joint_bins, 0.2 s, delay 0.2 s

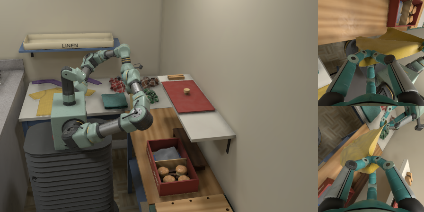R joints 116 24 -73 112 -94 72 -125, 392 96 335, 18 70 -69, 87 21 44, 0, tips 0 -6 147, 5 2 148, -4 8 149. L joints 134 69 -104 106 -77 103 -50, 395 278 278, 9 -55 -83, 47 -71 52, 0, tips 0 5 148, 6 -3 149, -8 -5 148. Torso joints 209. Base. Camera 127 -1540 1156, 22 85 -49, 97 -22 4

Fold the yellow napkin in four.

124 129 126 136 121 117 122 61 128 128 128 128 128 128 128 128 128 137 125 125 130 114 139 127 61 128 128 128 128 128 128 128 128 128 127 128 128 128
